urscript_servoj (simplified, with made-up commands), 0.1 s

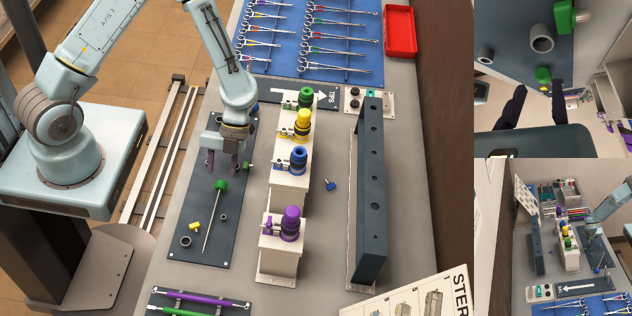R joints -53 46 -46 124 -4 34 93, 456 30 50, -1 -50 -86, 100 -3 0, 43. Torso joints 575. Base. Camera 597 -623 917, -12 62 -77, 98 19 0
servoj([-0.9165, 0.8051, -0.8083, 2.1602, -0.0719, 0.5946, 1.6186])
rq_move(103)
set_torso([0.575])
set_base([0.000, 0.000, 0.0000])

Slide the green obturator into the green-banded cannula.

servoj([-0.9084, 0.8093, -0.8028, 2.1600, -0.0682, 0.5883, 1.6169])
